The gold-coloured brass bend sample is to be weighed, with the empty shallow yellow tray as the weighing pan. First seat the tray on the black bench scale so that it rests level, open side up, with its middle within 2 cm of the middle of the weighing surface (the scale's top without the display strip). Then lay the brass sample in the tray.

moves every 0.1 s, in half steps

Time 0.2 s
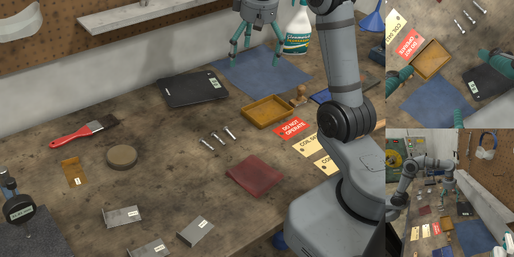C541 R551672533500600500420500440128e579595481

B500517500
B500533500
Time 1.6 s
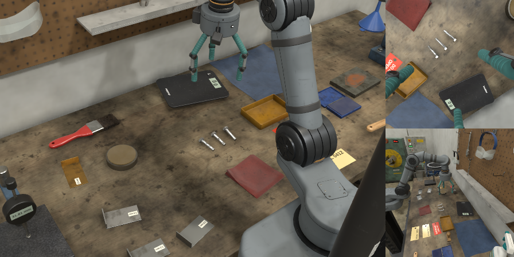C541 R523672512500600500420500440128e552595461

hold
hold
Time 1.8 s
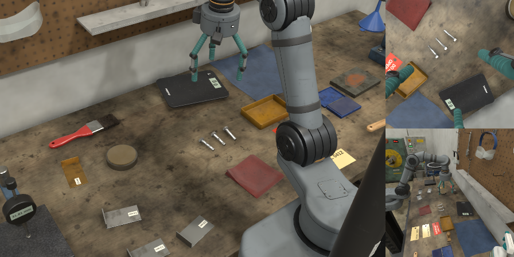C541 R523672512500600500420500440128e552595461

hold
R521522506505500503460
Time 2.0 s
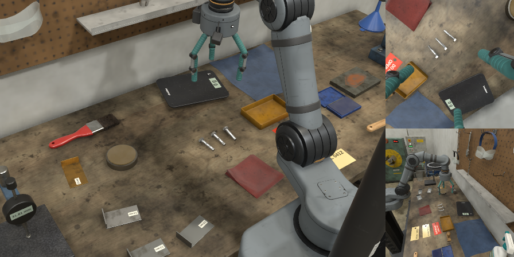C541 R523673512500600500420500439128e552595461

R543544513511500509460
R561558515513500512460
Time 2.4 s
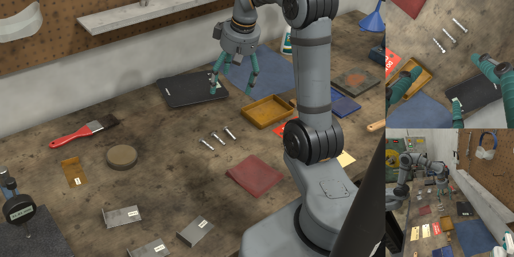C541 R536686516492599511420500440099e562592457

R566564517516500512460
R567564518516500512460
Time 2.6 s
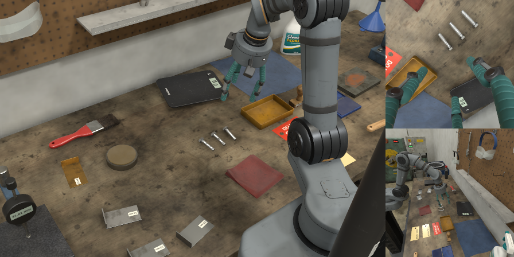C541 R543693517487598517420500440081e568591456

R565564520516500512460
R560558519515500511460
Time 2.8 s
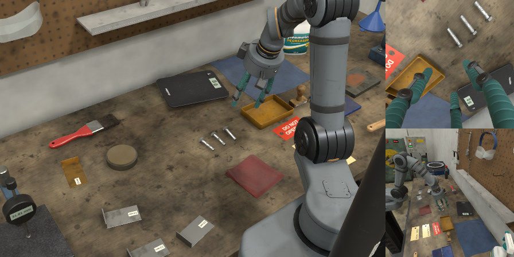C541 R550700519483596522420500440062e573591458

R554552516514500509463
R546542513512500508500
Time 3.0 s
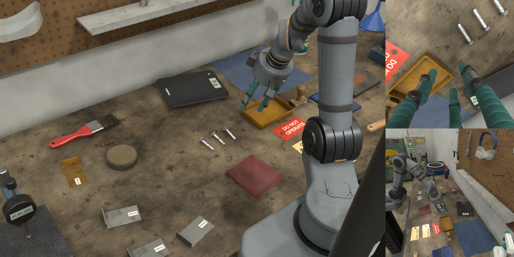C541 R556705521480594527420500440044e578592460

R535532509509500508500
R518518505
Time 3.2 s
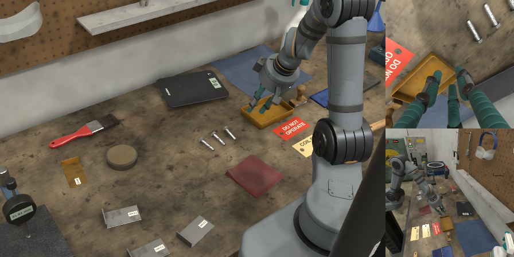C541 R560708522478593530420500440030e583594462

R507506502501500502500
hold
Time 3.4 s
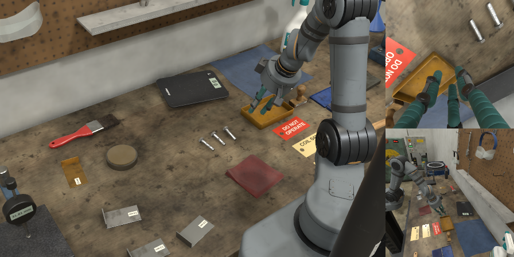C541 R560708522477593530420500440030e584594463

hold
R497520505
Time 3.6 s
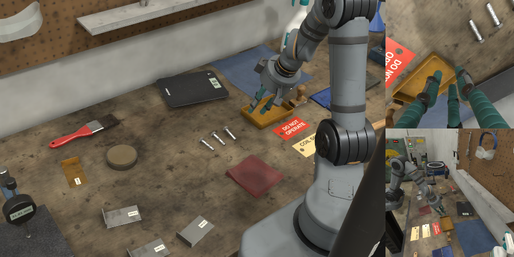C541 R560709522477593530420500440030e584594463

R494540511
R491546514
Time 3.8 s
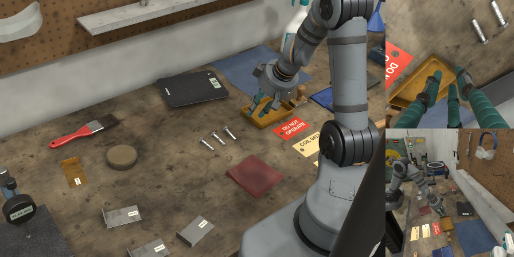C541 R559714523478593530420500440030e584597466

R491538514
R494528508
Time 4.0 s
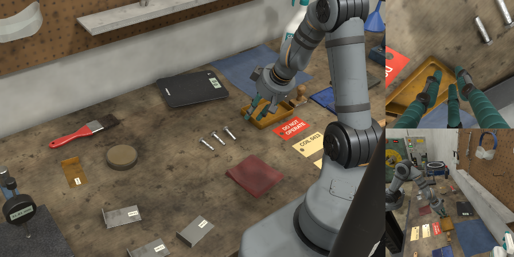C541 R558717525478593530420500440030e584600470

R495518507
R495510504
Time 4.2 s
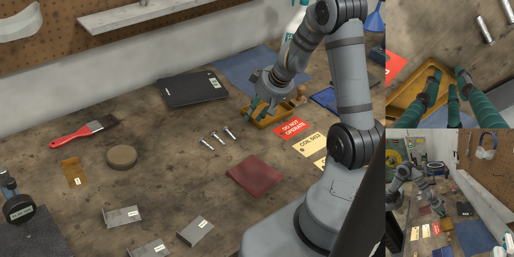C541 R557720525478593530420500440030e584602471

R498504501
hold
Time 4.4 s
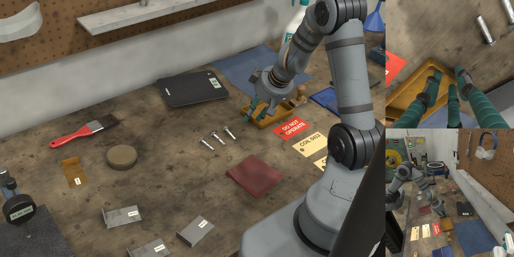C541 R557720525478593530420500440030e584602471

hold
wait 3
R500498503
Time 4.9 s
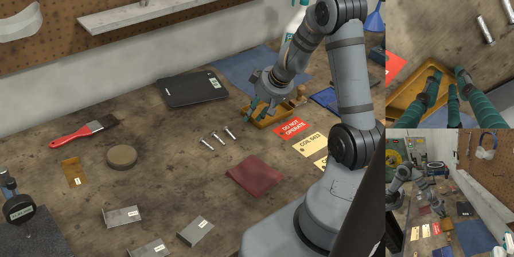C541 R557720525477593530420500440030e584602471

hold
hold
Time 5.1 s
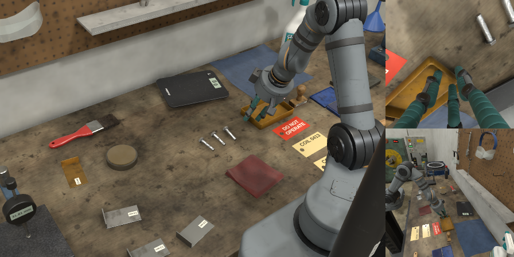C541 R557720526477593530420500440030e584602472

hold
R500504500500500500476
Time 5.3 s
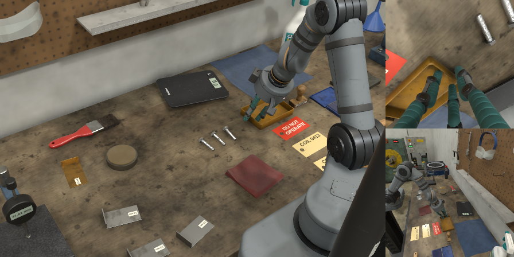C541 R557720526477593530420500440030e584602472

R500508500
R500508500
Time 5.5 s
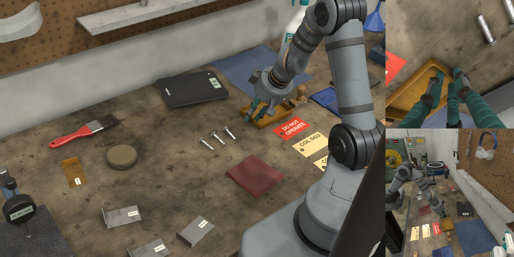C541 R557721526477593530420500440018e584603472

hold
hold
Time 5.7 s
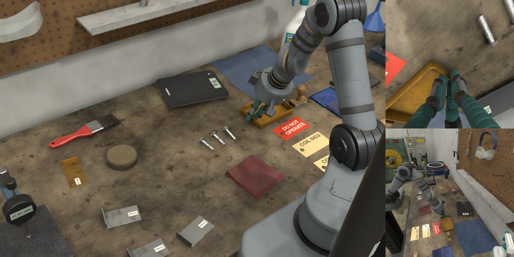C541 R557721526477593530420500440009e584603472

R500496500
R500482500
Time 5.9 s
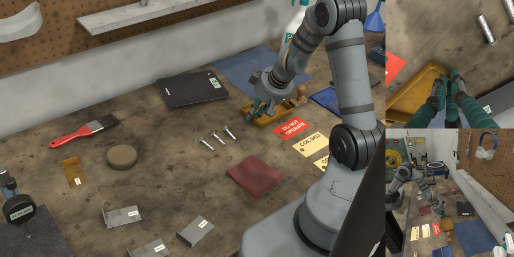C541 R557721526477593530420500440008e584603472

R498466501
R491454502
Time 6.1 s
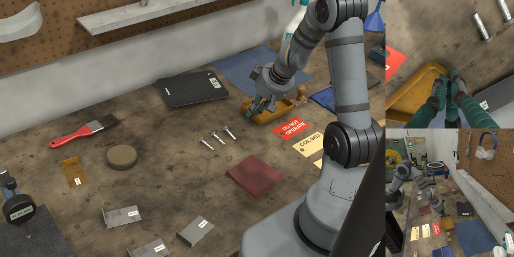C541 R557717526477593530420500440008e583600471

R486448505
R481452506
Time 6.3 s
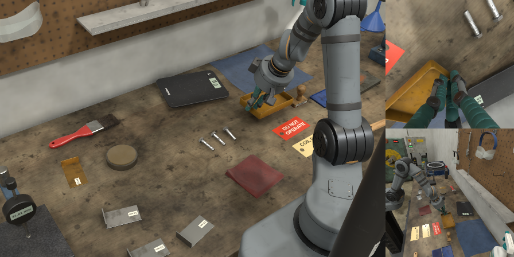C541 R555710527477593530420500440007e581597468

R481464506
R488480505
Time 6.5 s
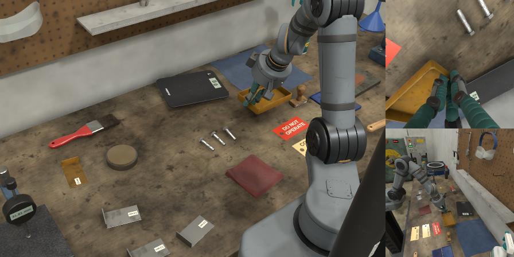C541 R553707527477593530420500440007e579595466

hold
hold
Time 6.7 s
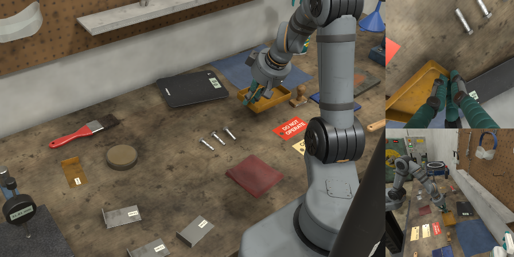C541 R553706527477593530420500440007e578595465

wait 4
R499500498
hold
